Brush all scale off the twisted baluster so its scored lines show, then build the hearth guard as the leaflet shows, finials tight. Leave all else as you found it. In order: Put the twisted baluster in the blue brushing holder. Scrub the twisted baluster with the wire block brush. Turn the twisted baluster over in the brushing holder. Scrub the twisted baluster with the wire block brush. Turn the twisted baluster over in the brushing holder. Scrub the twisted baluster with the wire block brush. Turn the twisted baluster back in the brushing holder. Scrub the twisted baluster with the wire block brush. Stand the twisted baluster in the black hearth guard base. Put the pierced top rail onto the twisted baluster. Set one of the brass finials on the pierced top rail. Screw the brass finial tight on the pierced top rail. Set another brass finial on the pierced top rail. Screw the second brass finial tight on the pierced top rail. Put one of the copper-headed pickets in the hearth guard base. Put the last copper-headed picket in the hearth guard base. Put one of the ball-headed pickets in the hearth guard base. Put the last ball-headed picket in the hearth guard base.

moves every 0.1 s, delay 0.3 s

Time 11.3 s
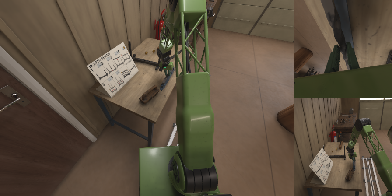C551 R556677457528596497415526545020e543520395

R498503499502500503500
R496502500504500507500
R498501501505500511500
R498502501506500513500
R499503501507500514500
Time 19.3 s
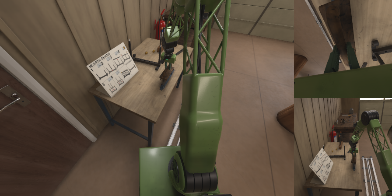C551 R550653450511599506413507548021e546500374

hold
hold
R499502500
R501504504
R510505521
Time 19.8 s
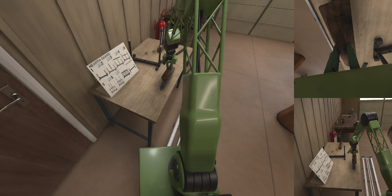C551 R555658456512599507411507546021e549504380

R517504533
R504505507
R485505470
R475505451
R477505455
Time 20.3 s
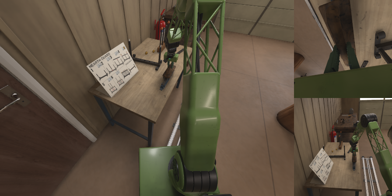C551 R559660464512599507411507546021e551509384

R495505490
R515505528
R525505547
R523505543
R505505508
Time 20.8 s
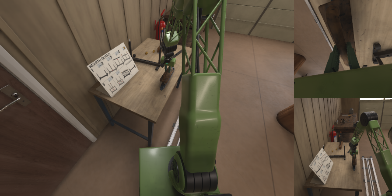C551 R552659452512599508411507546021e546503378

R485505470
R475505451
R478505456
R496505490
R515505528
